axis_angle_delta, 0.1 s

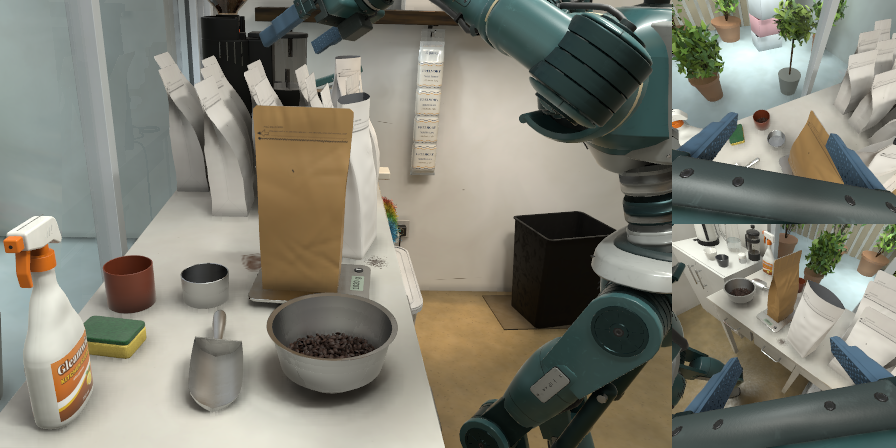R 327 -92 440, 20 80 -56, 95 -2 32, 110. L 355 478 465, 81 22 -54, 17 -98 -14, 110. Camera -312 1075 527, 65 -67 -36, -71 -70 2

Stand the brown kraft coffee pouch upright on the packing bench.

right position: 0.0 0.0 1.7
left position: 0.0 0.0 0.0; rotation: -0.38 0.37 -0.85 0.1
